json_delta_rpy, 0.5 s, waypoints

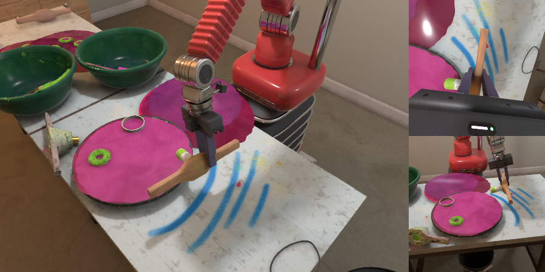R 623 217 122, 3 23 -97, 14 96 23, 26. Camera 1030 610 782, -50 -50 -70, -72 70 1

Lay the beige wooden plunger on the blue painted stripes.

{"arm": {"position": {"x": -26.5, "y": 111.3, "z": -20.5}, "rotation": {"roll": 0.4, "pitch": 0.1, "yaw": 9.4}, "grip": 0.01}}
